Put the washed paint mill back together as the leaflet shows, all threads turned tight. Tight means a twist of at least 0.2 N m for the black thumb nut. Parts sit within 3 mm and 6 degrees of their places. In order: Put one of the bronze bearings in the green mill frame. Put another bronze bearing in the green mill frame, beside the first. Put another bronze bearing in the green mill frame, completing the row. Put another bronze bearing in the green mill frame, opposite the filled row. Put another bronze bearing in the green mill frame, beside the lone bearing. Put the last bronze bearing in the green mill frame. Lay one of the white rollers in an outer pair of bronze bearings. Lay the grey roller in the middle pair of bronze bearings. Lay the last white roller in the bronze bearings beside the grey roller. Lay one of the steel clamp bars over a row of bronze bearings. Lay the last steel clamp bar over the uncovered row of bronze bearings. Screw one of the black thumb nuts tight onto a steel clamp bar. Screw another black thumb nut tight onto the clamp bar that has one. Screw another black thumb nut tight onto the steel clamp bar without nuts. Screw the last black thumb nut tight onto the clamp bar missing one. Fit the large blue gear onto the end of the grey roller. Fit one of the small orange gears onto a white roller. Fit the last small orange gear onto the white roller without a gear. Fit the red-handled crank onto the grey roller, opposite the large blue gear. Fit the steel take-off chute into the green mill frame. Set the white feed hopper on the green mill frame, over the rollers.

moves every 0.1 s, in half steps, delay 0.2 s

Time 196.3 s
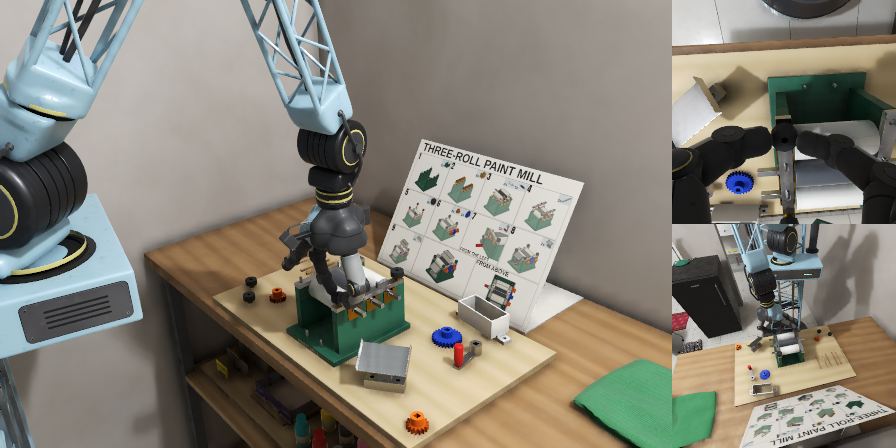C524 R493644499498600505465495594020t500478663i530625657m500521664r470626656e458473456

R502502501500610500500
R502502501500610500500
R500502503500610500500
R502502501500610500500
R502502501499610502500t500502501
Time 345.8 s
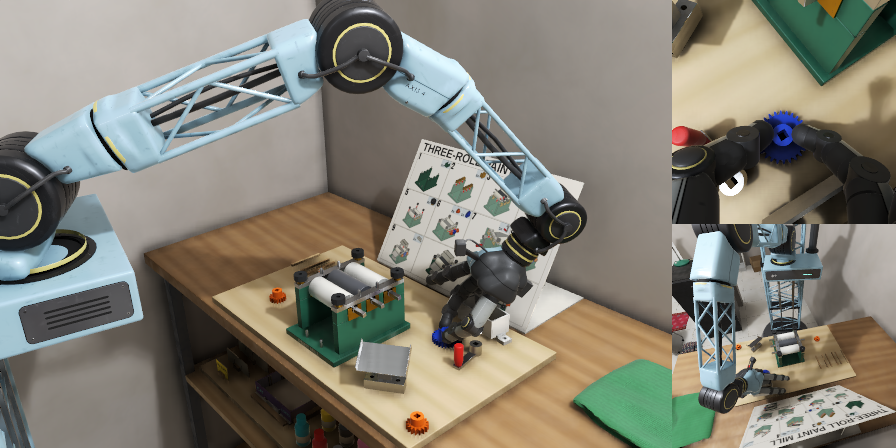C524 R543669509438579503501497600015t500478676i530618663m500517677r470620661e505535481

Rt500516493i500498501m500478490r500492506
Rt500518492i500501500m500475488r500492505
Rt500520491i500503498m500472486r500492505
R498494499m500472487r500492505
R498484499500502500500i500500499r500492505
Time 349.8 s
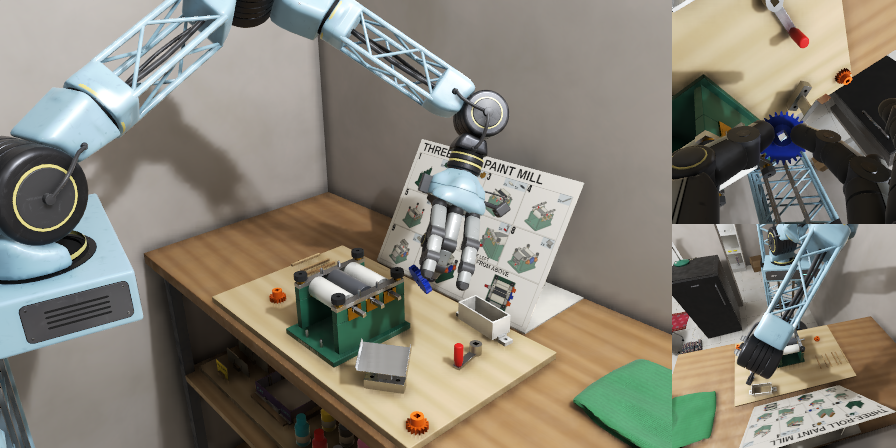C524 R533637504453581464502460408014t500479675i530594676m500516677r470595676e469524543

R479518478507582532500
R477520477511582530500
R479522478512574525500e565516404
R481518482512560521500e553492398
R484514488511542515500e537480406
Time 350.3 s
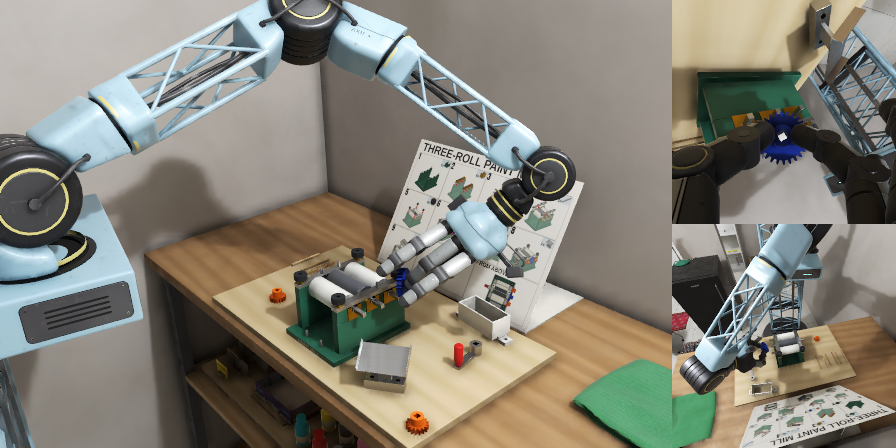C524 R527641499424563515449455427014t500479675i530594676m500516677r470595676e490533521

R489510492509530509500e523486436
R491508499507520505500e511494466
R494504501503510502500
R497502498502504501500
R498502499
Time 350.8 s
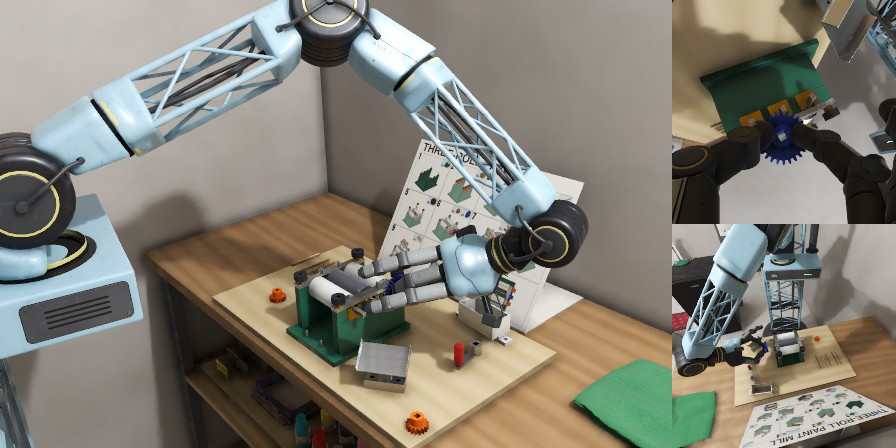C524 R523644498427554542433454442014t500479675i530594676m500516677r470595676e496530508

hold
hold
R497506498
R492514494501502498500
R486524492501504496500
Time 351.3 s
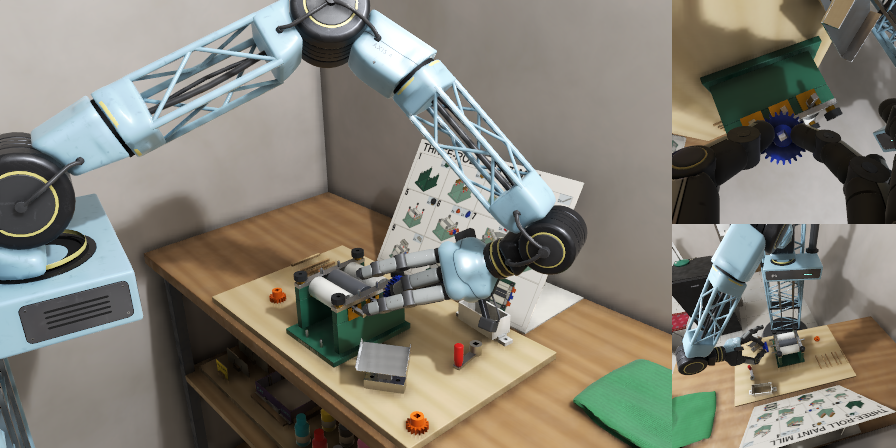C524 R523644498427553544432454443014t500479675i530594676m500516677r470595676e496531507

R483530490501506496500
R484526491500504497500
R489518495500502497500
R493510500
R496504499
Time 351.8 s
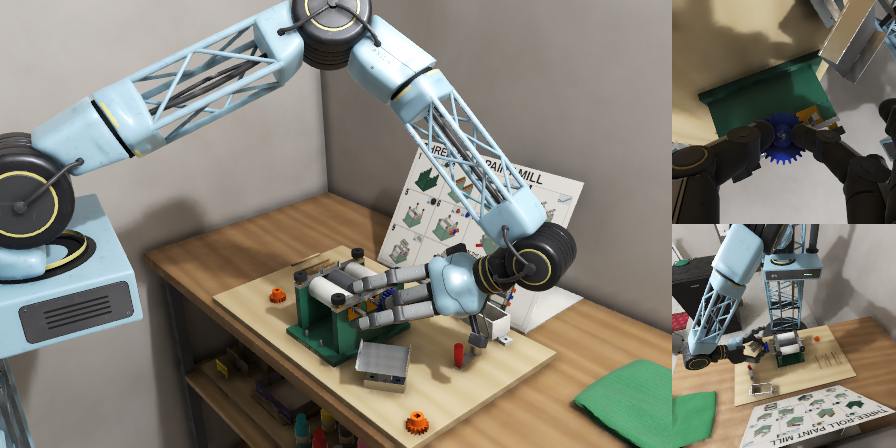C524 R519651496430555546429456445014t500479675i530594676m500516677r470595676e497532506

R498502499
hold
hold
R498500503500502500500
R495500507
R495500507
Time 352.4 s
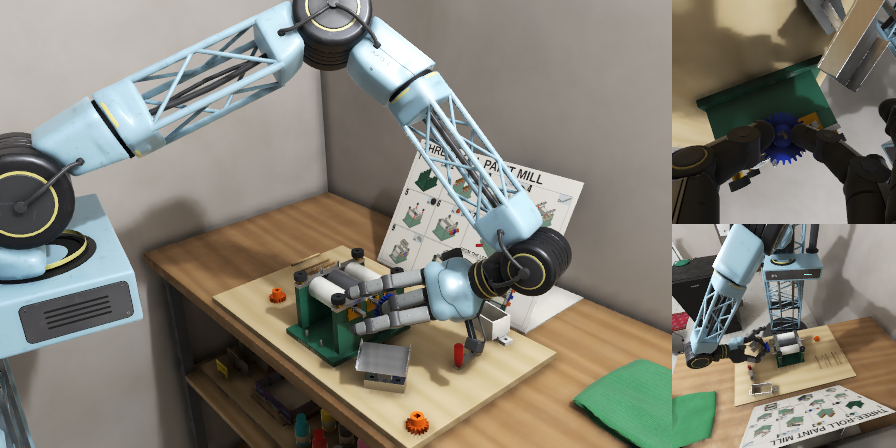C524 R519652496431555546428457445014t500479675i530594676m500516677r470595676e497532506

R497500505
R498498503
R498498503
R498500503t500521490m500474488
R497500505
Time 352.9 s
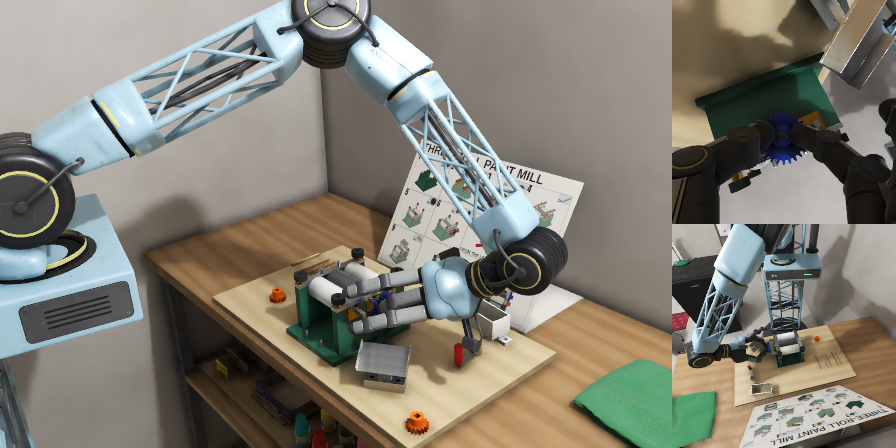C524 R518652497431555547428457446014t500479675i530594676m500516677r470595676e496531507

R497500505
R495498507
R495498507
R494500505
hold
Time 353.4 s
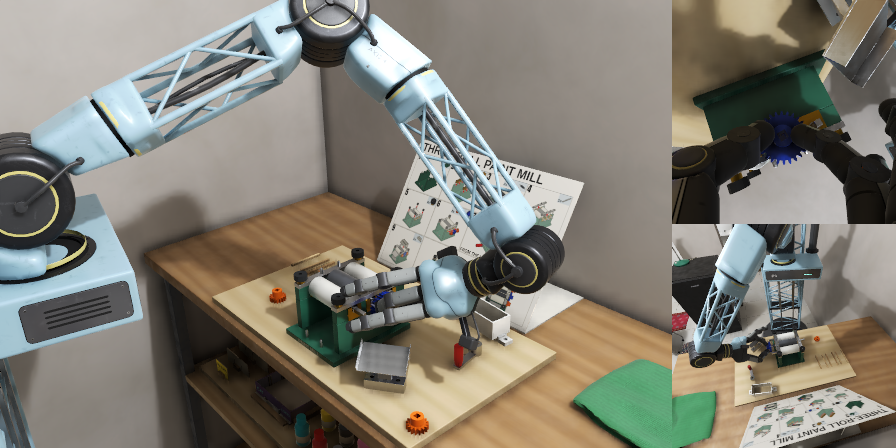C524 R517652498431555547428457446014t500479675i530594676m500517677r470595676e496530508

hold
hold
R495498507
R491498513
R488500514
R489500512
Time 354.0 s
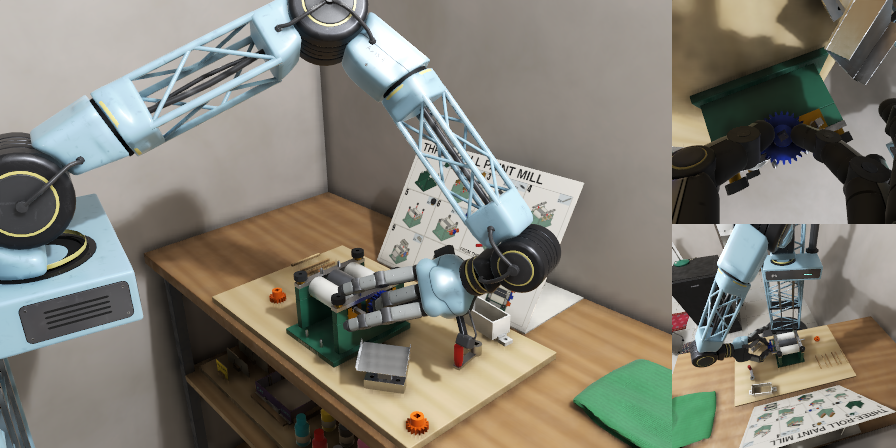C524 R516652499431555547428457446014t500479675i530594676m500517677r470595676e495530508

R493500510
R495500507
hold
hold
Rt500516493m500480492
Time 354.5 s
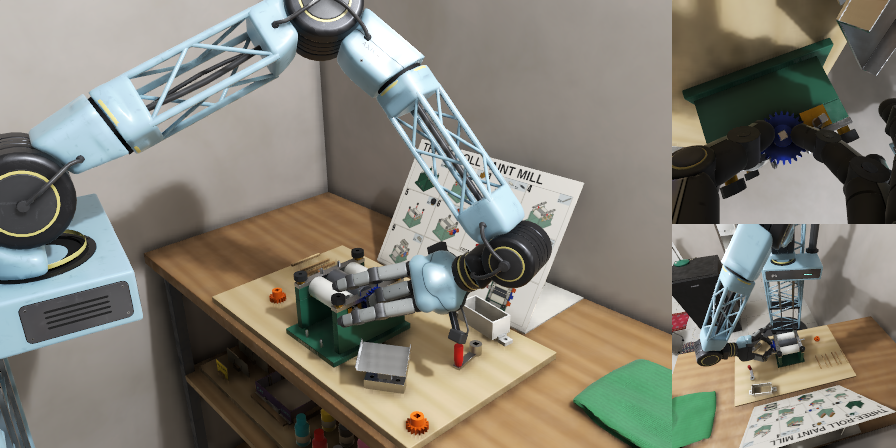C524 R513652502431555547428457446014t500479675i530594676m500517677r470595676e494528510

Rt500506498m500493498
Rt500499500m500500501
Rm500501500
Rt500499500
Rt500499500m500501500
Rt500497500m500503500
